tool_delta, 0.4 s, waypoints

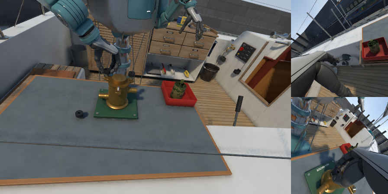R -104 290 492, 0 100 0, 87 0 49, 19, tips 14 29 124, 23 63 125, 6 64 125. L 297 179 855, 0 100 0, -74 0 67, 96, tips 15 12 123, 21 -106 124, 4 -106 125. Base. Camera 464, 12 63 77, 98 -19 0

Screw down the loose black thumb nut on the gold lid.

R499499501500499554485t504519494i498490497m500490497 L500500500500500500500 B500500500
